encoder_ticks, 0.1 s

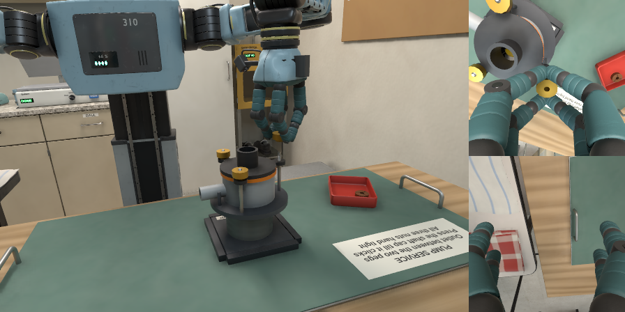R joints 111 54 -101 103 -77 93 138, 471 -234 242, 0 0 -100, 0 100 0, 112, tips 19 -66 131, 19 66 131, -19 66 131, -19 -66 131. L joints 103 60 -101 98 -84 89 164, 492 301 190, 0 0 -100, -61 80 0, 0, tips 19 5 130, 19 -6 131, -19 -6 131, -19 5 131. Torso joints 745. Base. Camera 966 146 322, -93 15 -33, 17 98 -4
3308,2660,896,3218,1171,3105,3619,112,19,-66,131,19,66,131,-19,66,131,-19,-66,131,3216,2732,899,3158,1092,3063,3914,0,19,5,130,19,-6,131,-19,-6,131,-19,5,131,745,0,0,2048

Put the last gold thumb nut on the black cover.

3309,2661,896,3218,1172,3105,3619,112,19,-66,131,19,66,131,-19,66,131,-19,-66,131,3204,2729,894,3158,1085,3044,3931,0,19,-5,126,19,9,124,-19,10,123,-19,-12,123,745,0,0,2048
